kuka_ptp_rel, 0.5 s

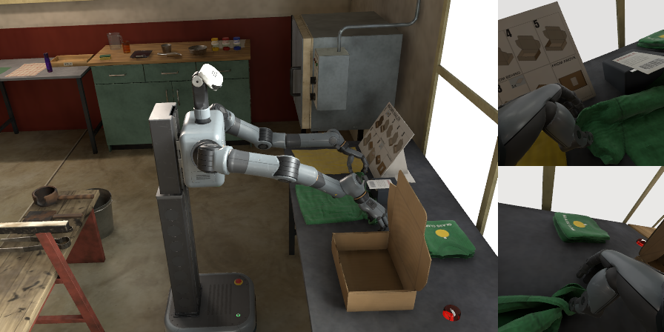R joints 84 33 -114 63 61 -47 124, 772 -169 24, 17 20 -96, 70 -72 -2, 40, tips 17 19 124, 26 75 124, 6 75 124, -15 75 121. L joints 45 25 -15 53 46 -49 10, 779 245 34, 9 -34 -94, -100 1 -9, 40, tips 17 -19 124, 26 -75 125, 6 -75 124, -15 -75 121. Torso joints 633. Base. Camera 246 -1768 1210, -1 88 -48, 100 -2 -4

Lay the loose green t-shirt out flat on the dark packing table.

R: PTP_REL {A1 5.09, A2 5.32, A3 -0.34, A4 7.67, A5 2.12, A6 -1.61, A7 -0.78}
R: GRIP(40.5)
L: PTP_REL {A1 -1.38, A2 2.45, A3 1.29, A4 7.82, A5 -0.91, A6 -5.60, A7 3.26}
L: GRIP(40.1)
